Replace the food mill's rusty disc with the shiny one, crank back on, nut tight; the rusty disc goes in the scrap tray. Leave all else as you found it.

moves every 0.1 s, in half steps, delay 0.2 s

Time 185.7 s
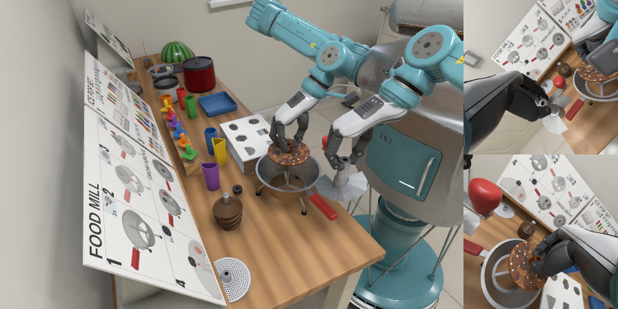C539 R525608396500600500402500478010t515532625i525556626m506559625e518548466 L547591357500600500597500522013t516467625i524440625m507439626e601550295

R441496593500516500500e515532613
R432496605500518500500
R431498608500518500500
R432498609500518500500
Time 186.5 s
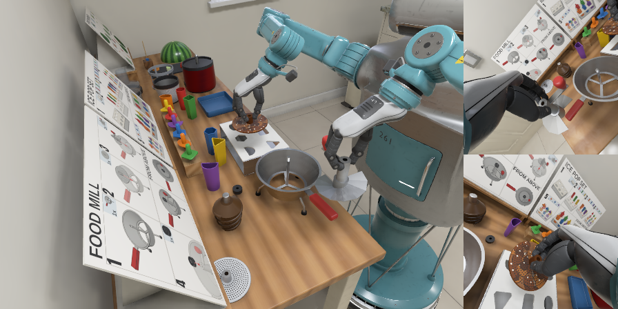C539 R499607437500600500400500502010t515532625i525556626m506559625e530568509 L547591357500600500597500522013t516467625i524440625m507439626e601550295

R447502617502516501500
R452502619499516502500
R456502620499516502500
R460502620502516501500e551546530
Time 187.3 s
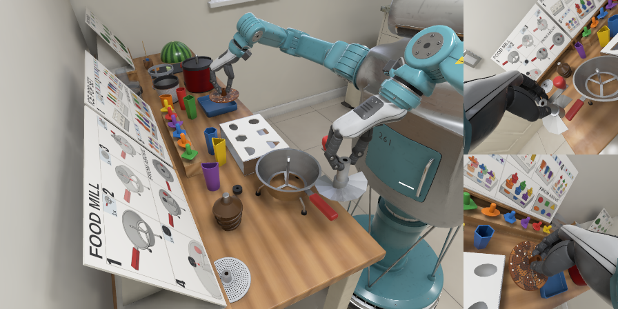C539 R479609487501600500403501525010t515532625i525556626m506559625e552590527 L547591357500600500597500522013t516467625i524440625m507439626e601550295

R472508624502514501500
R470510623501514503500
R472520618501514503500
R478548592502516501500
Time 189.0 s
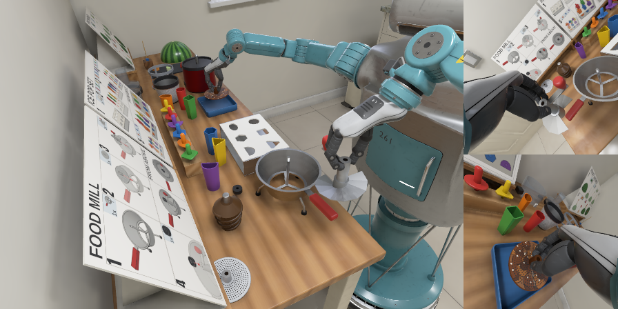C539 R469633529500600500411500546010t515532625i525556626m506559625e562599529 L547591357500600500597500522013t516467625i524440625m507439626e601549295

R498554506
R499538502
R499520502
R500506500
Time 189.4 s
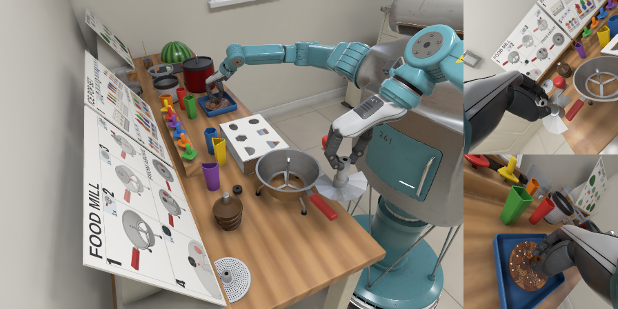C539 R469645530500600500411500546010t515532625i525556626m506559625e563601529 L547591357500600500597500522013t516467625i524440625m507439626e601549295

hold
hold
Rt501513496i498492497m500495498
R500500500500498500500t500504499i499497499m500498499 Lt501480493
Rt500499500i500501500m500501500
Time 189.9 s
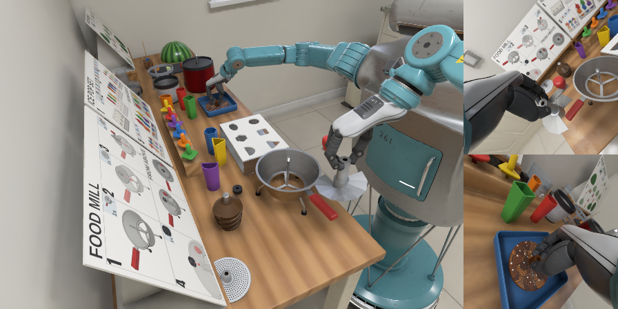C539 R469646530500600500411500546010t515532625i525556626m506559625e563601529 L547591357500600500597500522013t516467625i524440625m507439626e601549295

R500500500500498500500t500499500i500501500m500501500
R500500500500496500500t500499500i500502500m500502500
R500496500t500498500i500502500m500502500
R500470500500502500500t500495500i500507500m500506500
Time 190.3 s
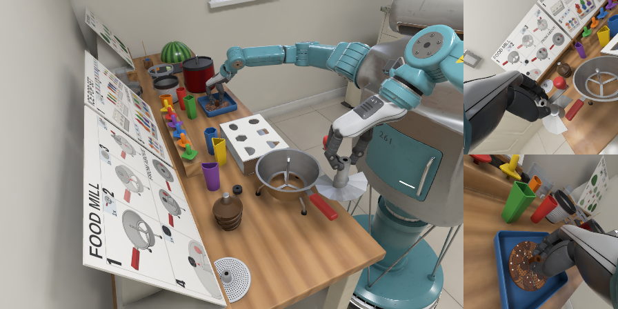C539 R469646530500600500410500544015t515530625i525558626m506561625e563601529 L547591357500600500597500522013t515467624i524440625m507439626e601549295

R500440500500506500500t500490499i499513499m500511500
R500406500t500489499i499515499m500513500
R501384496t500493500m500509500e480486497
R502378477500494500500i500505500
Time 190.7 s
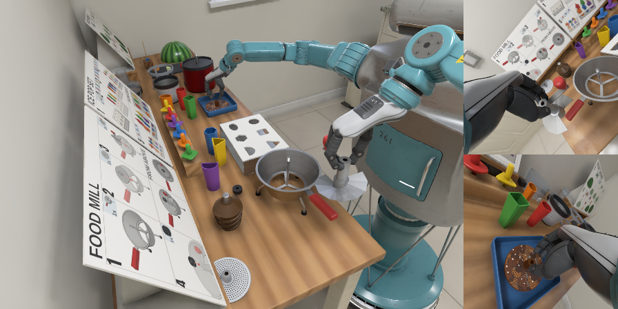C539 R469634530500600500411500546035t515521624i524571625m506571625e562598529 L547591357500600500597500522013t515467624i524440625m507439626e601549295

R505388453500486500500i500501500
R512420419499474502500
R515456399499468502500
R511482427499478502500
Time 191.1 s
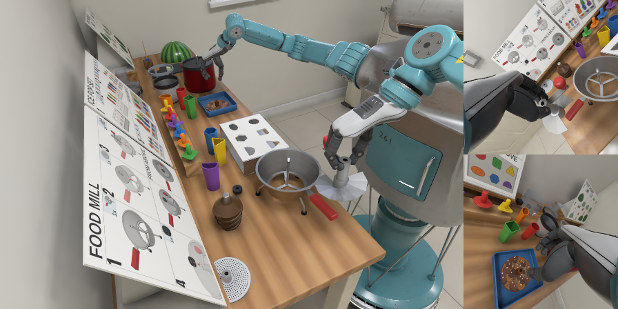C539 R470612521499600500407499536042t515518625i524575625m506576625e558595529 L547591357500600500597500522013t515467624i524440625m507439626e601549295

hold
hold
Lt503480493
hold
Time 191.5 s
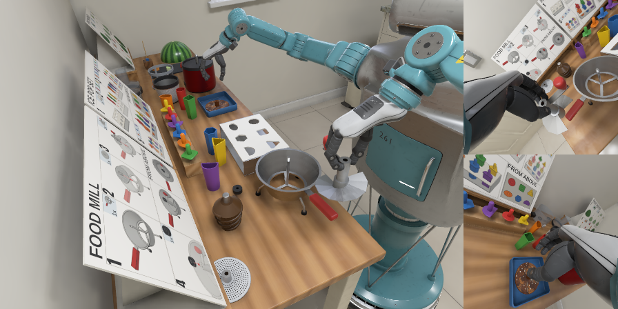C539 R472610511498600500404498527042t515518625i524575625m506576625e557594528 L547591357500600500597500522013t515467624i524440625m507439626e601549295

R502500505 L499498502 B500500502
R506500511500502500500e503512499 L495498507500502500500 B500500504
R510500519 L492498510500504500500 B500500507
R514500525500504500500 L491500514500504500500 B500500510
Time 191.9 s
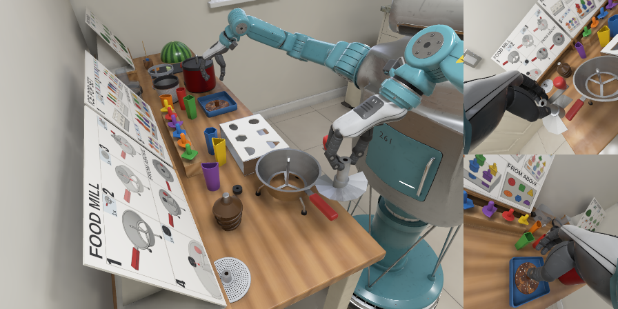C539 R472610512498600499404498527042t515518625i524575625m506576625e557595528 L547591357500600500597500522013t515467624i524440625m507439626e602549296

R520500531500506500500 L489500517500504500500 B500500514
R522500536500508500500 L487500523502506501500 B500500516
R525500542500508500500 L484498524502508501500 B500500518
R527500547500508500500 L484498526500508500500 B500500519
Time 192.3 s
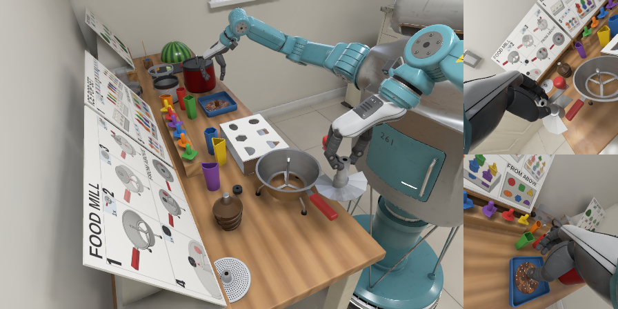C539 R472610512498600499404498527042t515518625i524575625m506576625e556598526 L547591357500600500597500523013t515467624i524440625m507439626e603549296

R530500550500508500500 L483498528500510500500 B500500521
R531500553501508498500e525522503 L482500530499510502500 B500500522
R531500553501510498500e521522502 L480500529499510502500 B500500523
R531500553500510500500 L480500529500508500500 B500500523
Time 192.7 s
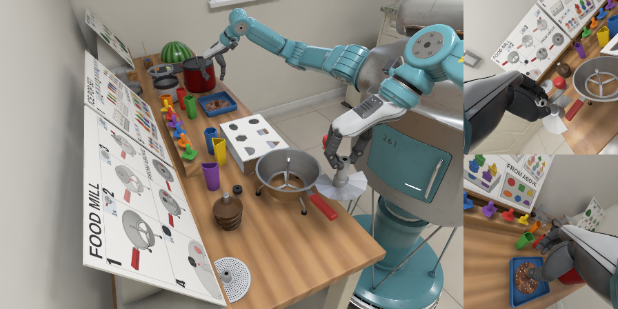C539 R472610512498600499404498527042t515518625i524575625m506576625e555602522 L547591357500600500598500522013t515467624i524440625m507439626e606549298

R531500553502510501500 L480498529502508501500 B500500522
R530500550500508500500 L482498530502510501500 B500500521
R527500547500508500500 L483500528500510500500 B500500520
R524500543500508500500 L484500524500508500500 B500500518
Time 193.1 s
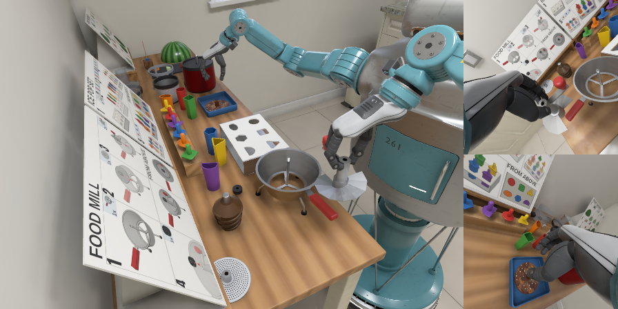C539 R472610512498600499404498527042t515518625i524575625m506576625e553605517 L547591357500600500597500522013t515467624i524440625m507439626e609549300

R524500539501508498500e515512501 L486500520500506500500 B500500516
R519500533501506498500 L489498517500506500500t504480493 B500500514
R515500527500504500500 L490498515 B500500512
R512500520 L493498512500502500500 B500500508
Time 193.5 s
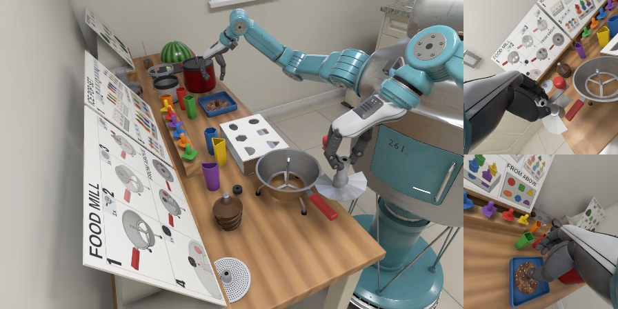C539 R472610512498600499404498527042t515518625i524575625m506576625e552607513 L547591357500600500598500522013t515467625i524440625m507439626e612549301

R508500512500502500500 L497500507500502500500 B500500505
hold
hold
L498498499
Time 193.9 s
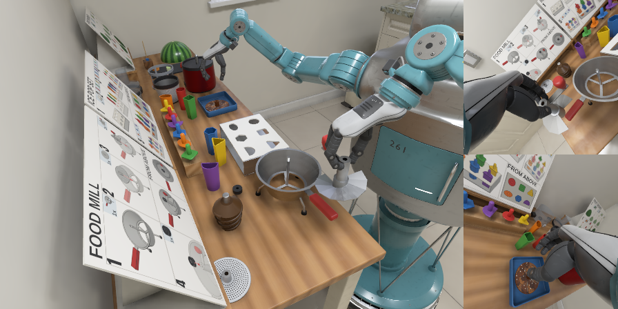C539 R472610512498600499404498527042t515518625i524575625m506576625e551608512 L547591357500600500597500522013t516467625i524440625m507439626e612549302

hold
R500500500
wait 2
R507500447499484502500e514492508
R514502392499468504500e515498506
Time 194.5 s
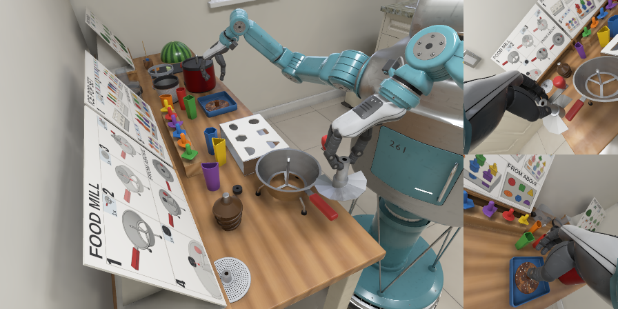C539 R472610512498600499404498527042t515518625i524575625m506576625e552608512 L547591357500600500597500522013t516467625i524440625m507439626e612549302

R519502368500460504500e504506500
R519502368500458504500e491508495
R519502368499458504500
R519500368498460506500
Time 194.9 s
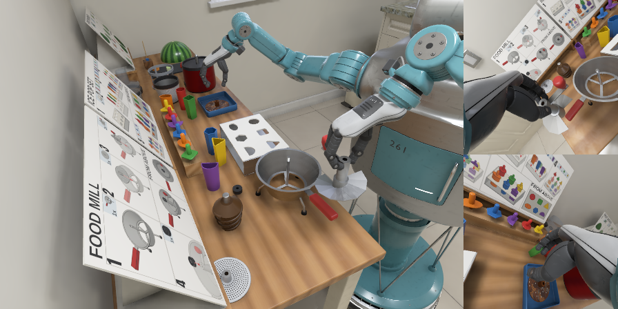C539 R474610491495600499400496505042t515518625i524575625m506576625e553608512 L547591357500600500597500522013t516467625i524440625m507439626e612549302

R519500368498460506500e474490494
R519500368500458504500e461486489
R517500367500458504500e454478487
R517500367500460506500e450466485
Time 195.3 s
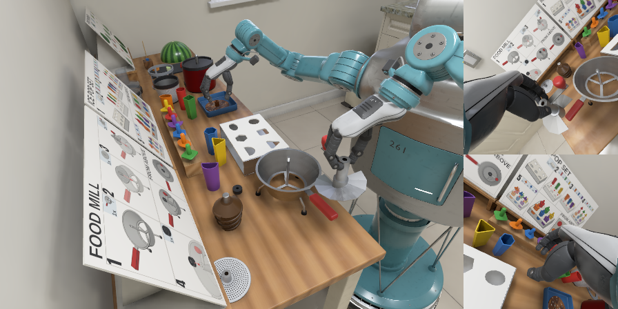C539 R478610463492600497403492476042t515518625i524575625m506576625e547605511 L547591357500600500597500522013t516467625i524440625m507439626e612549302

R519500368500460506500e445460481
R519502368500458504500
R517500367500458504500
R517502367502460507500
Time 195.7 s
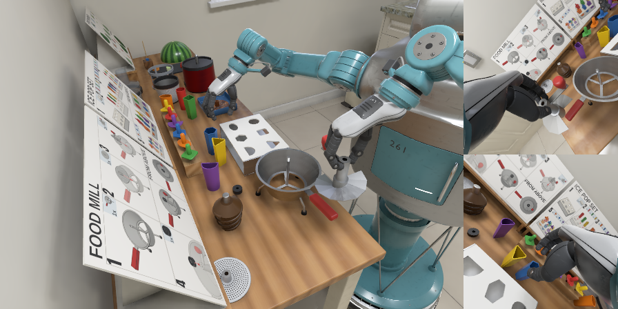C539 R482611436489599496415489449042t515518625i524575625m506576625e535597507 L547591357500600500597500522013t516467625i524440625m507439626e612549302

R515500366502460507500
R514500368502460507500
R514500368502460507500
R516502369502460507500
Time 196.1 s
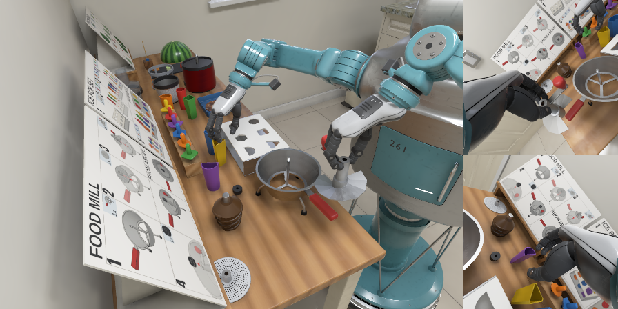C539 R485611408487599495433488426042t515518625i524575625m506576625e520582496 L547591357500600500597500522013t516467625i524440625m507439626e612549302

R515502366502460507500e447434405
R515500366503460508500
R515498366503460508500
R515500366503460508500 Lt502480493i497510497
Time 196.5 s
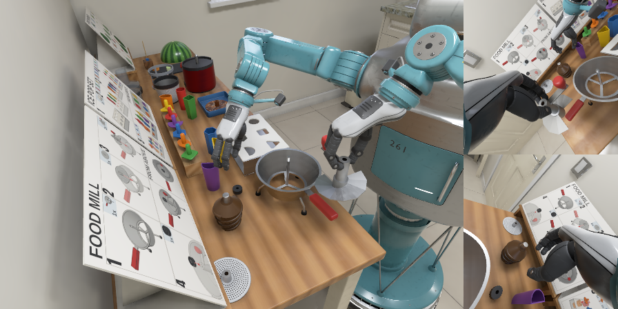C539 R488611381484598494458487410042t515518625i524575625m506576625e508568475 L547591357500600500597500522013t516467625i524440625m507439626e612549302

R512502368503460508500
R510508369505458508500e486484375
R504532377505452510500e491506379
R496558393506446511500
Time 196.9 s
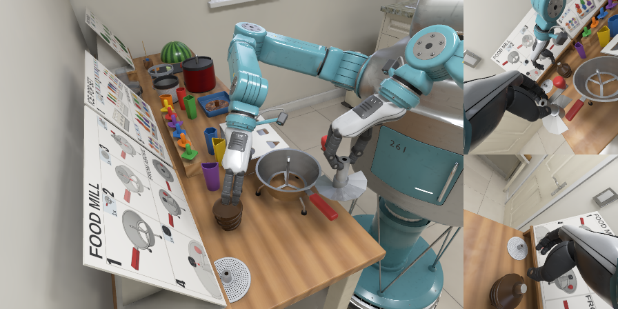C539 R491612353481598493485490402042t515518625i524575625m506576625e503562449 L547591357500600500597500522013t516467625i523439625m507439626e612549302

R483588427506446511500
R475604460506450511500
R477592482505462510500
R484564492503474508500
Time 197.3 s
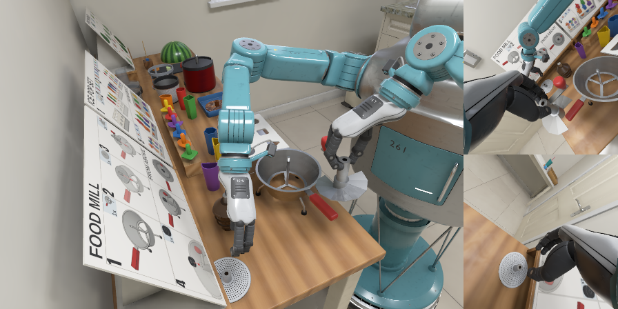C539 R490626334478597491523496403042t515518625i524575625m506576625e502574431 L547591357500600500597500522013t516467625i523439625m507439626e612549302

R491532496501486503500
R496512499
hold
hold
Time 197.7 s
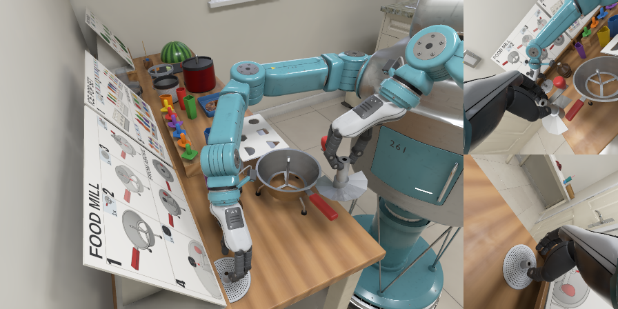C539 R486638333476596489539500408042t515518625i524575625m506576625e502581428 L547591357500600500597500522013t516467625i523439625m507439626e612549302

R494520498t500504500i500497500m500497500 Lt501480493
R489540496502500501500t500506500i500495500m500495500e503514486
R489546496t500506500m501495500
R491536496t500505500i500495500m501495500
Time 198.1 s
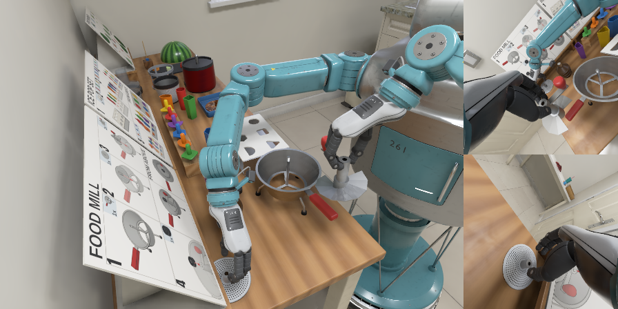C539 R486640332476596489539500408039t515520625i524574625m506574625e502583426 L547591357500600500597500522013t515467625i523439625m507439626e612549302

R496522499t500505500i500495500m500495500
R498508499t500505500i500495500m500495500
Rt500505500i500495500m500495500
Rt500505500i500495500m500495500
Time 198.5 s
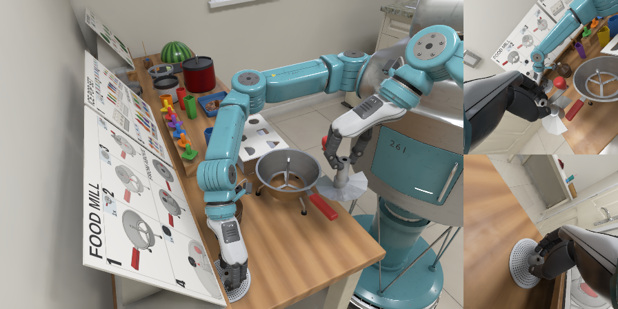C539 R484647332475596490539500408026t515527625i524567625m506567625e502585425 L547591357500600500597500522013t515467625i523439625m507439626e612549302

Rt500505500i500495500m500495500
Rt500505500i500495500m500495500
Rt500500499i500495500m500499500
Rt500500499i500495500
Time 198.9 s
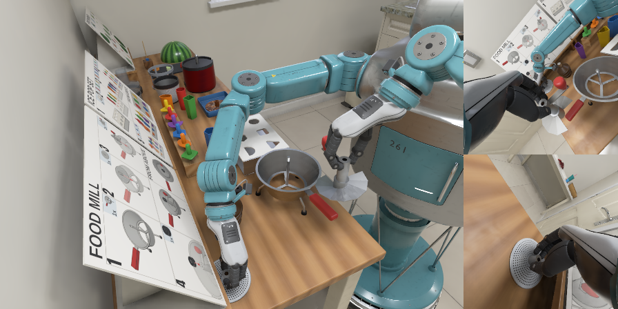C539 R484647331475596490539500408015t515532625i524561625m507562626e502585425 L547591357500600500597500522013t515467625i523439625m507439626e612549302

Rt500507498i499498499m500496498
Rt501514497i499498499m500494498
R502500501501500498500t501511498i499499499m500496499
R517500506505500487500t501511497i499496498m499495498
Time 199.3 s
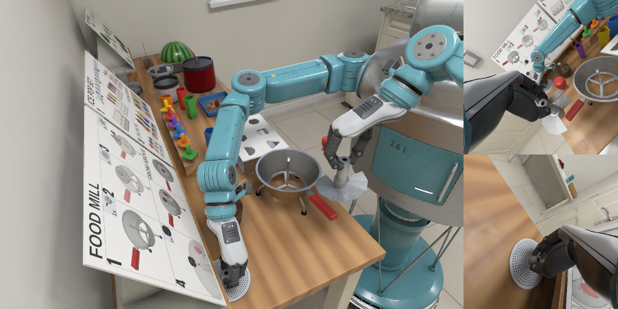C539 R484647331475596490539500408013t515532624i524559626m507561625e502585425 L547591357500600500597500522013t515467625i523439625m507439626e612549302

R532500512509500476500t501511497i499495498m499493497
R541496516514500469500t501512496i499494498
R540488518515500467500m500493497
R526452510509502478500t501512496
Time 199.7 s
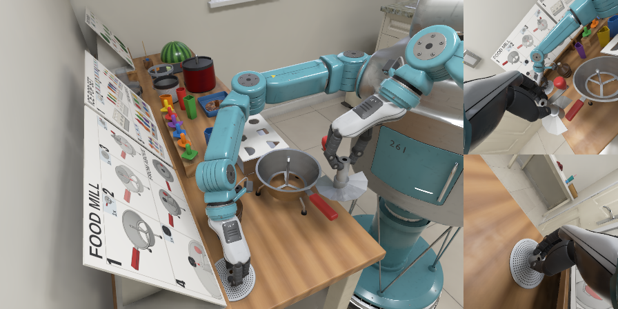C539 R489647333487599494539500408012t515534624i524560625m506561626e503586424 L547591357500600500597500522013t515467625i523439625m507439626e612549302

R509414504504504491500t501512496e500454506
R502382501501504498500t501513496i499494498m500492497e502432507
R503370503500506500500t501514496i499493498
R511372517500510500500
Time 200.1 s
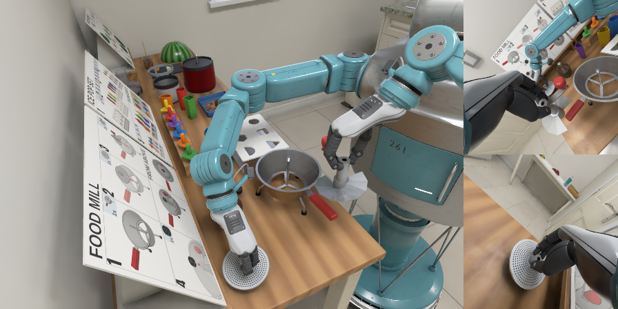C539 R494634335500600500537500407011t515534624i524559625m506561625e503579425 L546591357500600500597500522013t515467625i523439625m507439626e612549302

R520384538500514500500
R539422573500518500500t501515495e497448587
R553462602500524500500t501516494i498493497m499491496e498462621
R563490616501526498500e504482634
